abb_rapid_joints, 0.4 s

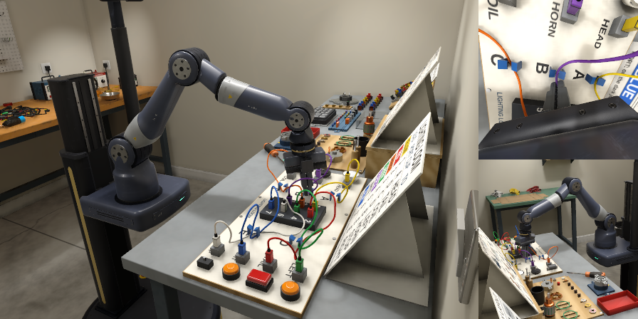R joints -8 49 59 3 66 68, 642 94 42, 10 5 -99, 87 48 11, 2. Torso joints 440. Base. Camera 924 -781 511, -46 81 -37, 88 48 -6
MoveAbsJ [-8.3,49.0,58.9,2.5,66.2,68.5], vmax, fine, tool0;
g_MoveTo 2.3;
Set_torso [439.6];
Set_base [0.0,0.0,0.0];

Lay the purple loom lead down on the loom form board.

MoveAbsJ [-8.2,50.6,58.2,2.5,65.3,68.3], vmax, fine, tool0;
g_MoveTo 0.0;
Set_base [0.0,-0.1,0.0];
